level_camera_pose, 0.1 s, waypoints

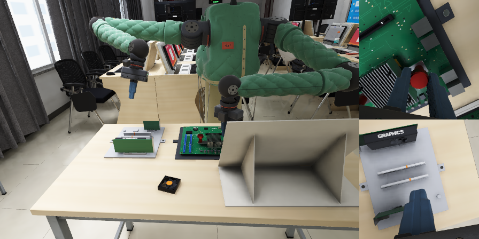R -231 315 932, -22 92 -33, -97 -19 12, 0. L 178 459 801, 0 100 0, 66 0 -75, 23. Base. Camera 1325, -2 43 90, 100 5 0
R442579483478592467403481512000 L544615450500600500566500425023 B500500500

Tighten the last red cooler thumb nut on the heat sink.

L544615450501600500505500400000
